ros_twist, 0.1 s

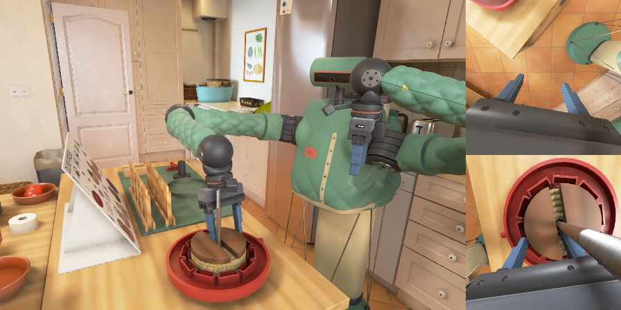R 758 163 82, 1 26 -97, 100 -5 0, 66. L 493 342 261, 0 0 -100, -94 -34 0, 76. Base. Camera 1150 674 476, -60 -75 -28, -79 62 2

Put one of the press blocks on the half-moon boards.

right_twist: {linear: {x: 0.002, y: -0.012, z: 0.092}, angular: {x: 0.00, y: 0.00, z: 0.00}}
right_gripper: {position: 0.072}
left_twist: {linear: {x: 0.000, y: 0.000, z: 0.000}, angular: {x: 0.00, y: 0.00, z: 0.00}}
left_gripper: {position: 0.076}
cmd_vel: {linear: {x: 0.000, y: 0.000}, angular: {z: 0.00}}
